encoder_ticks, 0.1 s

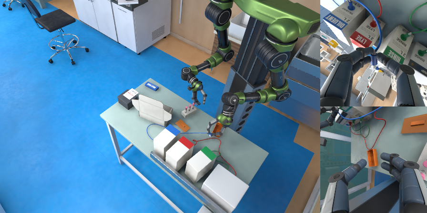R joints -2 -30 115 86 -97 64, 261 1 1045, 12 76 -64, 38 -63 -67, 30, tips 0 -24 145, 12 23 147, -12 23 146. L joints -12 -37 138 -35 -88 -29, 360 251 1075, 75 1 -66, -42 79 -46, 7, tips 0 14 144, 12 -9 146, -12 -11 147. Torso joints 808. Base. Camera 963 769 2206, -29 -57 -77, -89 45 0
2027,1708,3359,3027,945,2771,30,0,-24,145,12,23,147,-12,23,146,1914,1626,3618,1655,1050,1718,7,0,14,144,12,-9,146,-12,-11,147,808,0,0,2048

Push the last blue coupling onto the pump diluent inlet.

2032,1710,3358,3027,939,2771,30,0,-24,145,12,23,146,-12,23,146,1909,1629,3617,1653,1045,1721,0,0,-11,131,12,11,136,-12,11,136,808,-28,28,2059
